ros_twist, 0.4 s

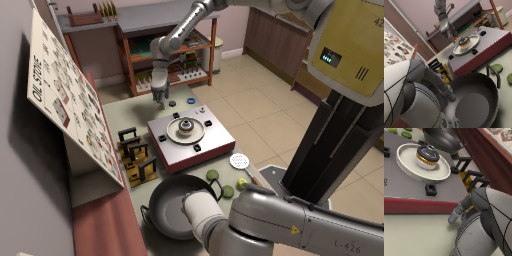R 542 -434 72, -7 2 -100, 59 81 -3, 42, tips 12 11 132, 16 91 133, 7 47 80, -11 44 71. L 666 140 158, 0 -20 -98, 1 98 -20, 26, tips 15 -30 134, 25 -71 135, 7 -72 135, -11 -43 71. Base. Camera 799 350 699, -32 -64 -69, -90 44 1

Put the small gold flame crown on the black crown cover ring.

right_twist: {linear: {x: 0.003, y: -0.109, z: -0.048}, angular: {x: -0.07, y: -0.13, z: 0.23}}
right_gripper: {position: 0.042}
right_thumb: {thumb_x: 0.000, thumb_y: 0.000, thumb_z: 0.000}
right_index: {index_x: 0.000, index_y: 0.000, index_z: 0.000}
right_middle: {middle_x: 0.000, middle_y: 0.000, middle_z: 0.000}
right_ring: {ring_x: 0.000, ring_y: 0.000, ring_z: 0.000}
left_twist: {linear: {x: 0.000, y: -0.001, z: 0.000}, angular: {x: 0.00, y: 0.00, z: 0.00}}
left_gripper: {position: 0.026}
left_thumb: {thumb_x: 0.000, thumb_y: 0.000, thumb_z: 0.000}
left_index: {index_x: 0.000, index_y: 0.000, index_z: 0.000}
left_middle: {middle_x: 0.000, middle_y: 0.000, middle_z: 0.000}
left_ring: {ring_x: 0.000, ring_y: 0.000, ring_z: 0.000}
cmd_vel: {linear: {x: 0.000, y: 0.000}, angular: {z: 0.000}}
